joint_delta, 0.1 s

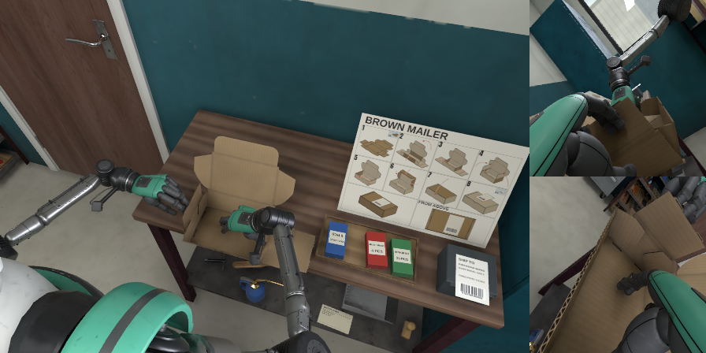R joints 25 40 -39 89 78 -58 -73, 457 -154 794, 19 2 -98, 6 100 3, 96, tips 15 -13 123, 24 106 124, 7 107 125, -10 40 66, -21 39 60. L joints 21 22 -25 76 108 -71 -92, 437 27 867, 2 -69 -73, -2 73 -69, 46, tips 15 -16 124, 23 -77 125, 7 -77 125, -10 -40 66, -21 -40 59. Torso joints 324. Base. Camera -8 -388 1737, 58 21 -79, 33 -95 -1

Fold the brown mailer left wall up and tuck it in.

R505489489476483502503493t504505502i500497501m496495502r500500500l500500500 L527495449515448553548501t500500500i501500500m499499501r500500500l500500500 T499 B500500500
